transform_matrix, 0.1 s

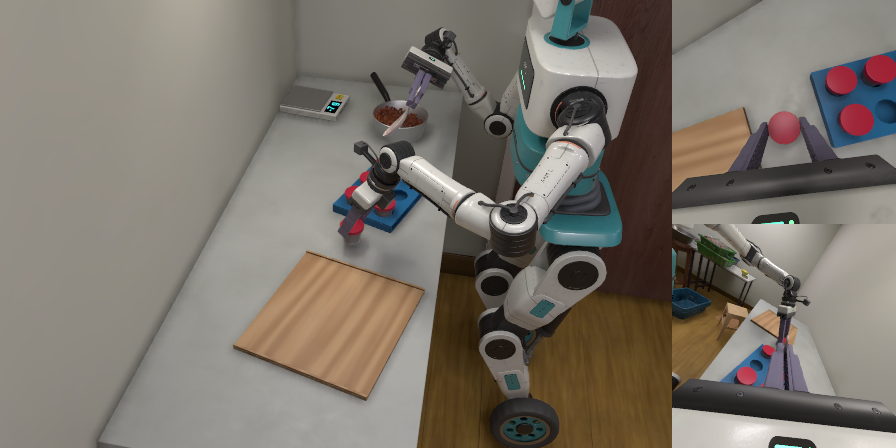R 401 -80 225, 23 94 -24, 91 -12 39, 3. L 523 245 66, 37 -21 -91, -51 -86 0, 57. Base. Camera 422 1508 1091, 9 -77 -63, -99 -12 1
right matrix: -0.343 0.911 0.230 0.401 0.307 -0.122 0.944 -0.080 0.888 0.394 -0.238 0.225; gripper: 0.003
left matrix: 0.778 -0.511 0.366 0.523 -0.465 -0.859 -0.213 0.245 0.423 -0.004 -0.906 0.066; gripper: 0.057
base: 0.000 0.000 0.000

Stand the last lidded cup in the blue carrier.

right gripper: 0.000
left matrix: 0.758 -0.545 0.358 0.517 -0.495 -0.839 -0.227 0.235 0.424 -0.005 -0.906 0.096; gripper: 0.055
